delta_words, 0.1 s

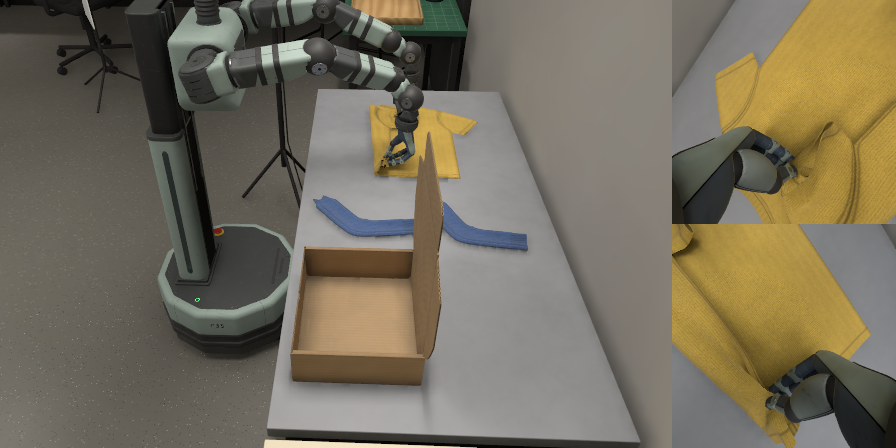R 156 894 1422, -67 75 2, 74 67 -4, 0, tips 12 29 105, 18 41 105, 2 41 107, -11 38 102. L 211 895 1701, -55 83 2, -83 -55 3, 0, tips 13 -38 102, 18 -48 106, 4 -45 104, -10 -41 102. Base. Camera 1702, 0 63 78, 100 0 0

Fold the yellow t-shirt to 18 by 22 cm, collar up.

R right 0t507542473i497477486m503485491r500500500 L left 1t506467477i498525487m500510495r500500500 B500500500
